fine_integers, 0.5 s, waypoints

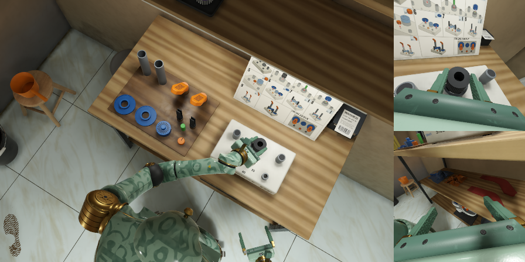R 287 -258 702, 68 63 -37, 70 -71 5, 110. L 588 -87 933, 79 -35 -51, -40 -92 1, 49. Base. Camera 144 -47 2266, 26 15 -95, 51 -86 0
28690,-25821,70170,-21407,-9142,-14748,11000,58770,-8711,93293,25030,-5159,14282,4866,0,0,0

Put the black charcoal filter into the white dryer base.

28696,-25805,70207,-21402,-9147,-14753,11000,58773,-8619,92018,25032,-5163,14291,3883,-4,6,-3
